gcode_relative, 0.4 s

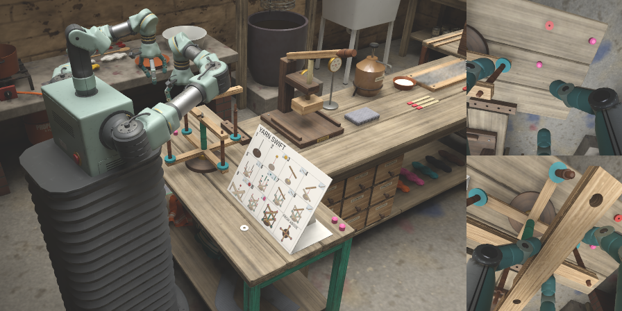R 459 122 1075, -1 1 -100, 17 99 1, 56, tips 0 -12 146, 38 29 146, -38 29 147. L 487 392 1091, -1 0 -100, -57 82 0, 82, tips 0 15 147, 56 -33 147, -57 -33 146. Base. Camera -490 -1278 1959, 54 63 -56, 76 -65 -1

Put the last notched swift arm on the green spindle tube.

T1 G91 G1 X-10.0 Y-4.7 Z-31.0 A1.1 B-0.2 C0.9 S41.3
T2 G91 G1 X-0.2 Y-0.6 Z0.3 A0.0 B0.0 C0.0 S81.7
